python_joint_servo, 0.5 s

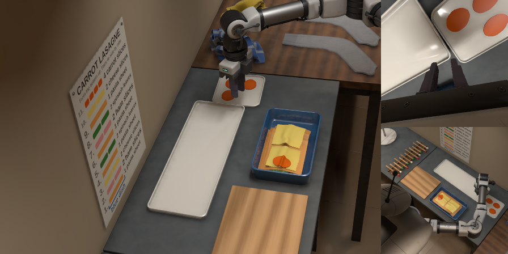R joints 59 88 -91 91 -91 89 -129, 775 -128 881, -1 1 -100, -33 -95 0, 26. Torso joints 645. Base. Camera 403 1284 1980, 27 -72 -64, -96 -28 -9
arm.servo_j([1.036, 1.539, -1.593, 1.596, -1.589, 1.555, -2.249])
arm.gripper.move(0.026)
torso.move(0.645)
base.move(0.000, 0.000, 0.000)

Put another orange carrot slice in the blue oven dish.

arm.servo_j([0.960, 1.543, -1.593, 1.287, -1.572, 1.558, -2.805])
